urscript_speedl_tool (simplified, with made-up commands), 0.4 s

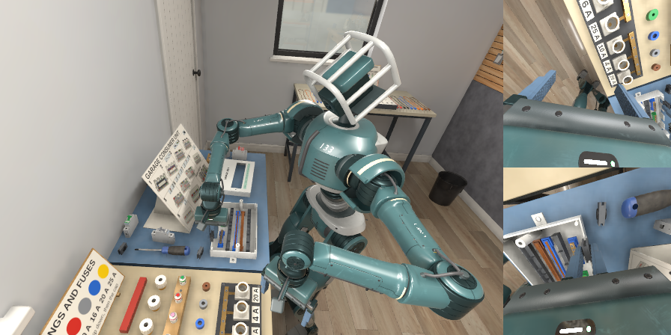R -97 786 664, 0 100 1, -100 0 3, 16. L 122 650 342, 1 100 -1, -77 1 64, 110. Base. Camera 847, 4 58 81, 100 -6 0

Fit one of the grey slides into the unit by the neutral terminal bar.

right: speedl(in_tool([0.000, 0.000, 0.012, 0.00, 0.00, 0.00]), a=5)
right: rq_move(255)
left: speedl(in_tool([0.000, 0.000, 0.000, 0.00, 0.00, 0.00]), a=5)
left: rq_move(0)
set_base([0.000, 0.000, 0.000])
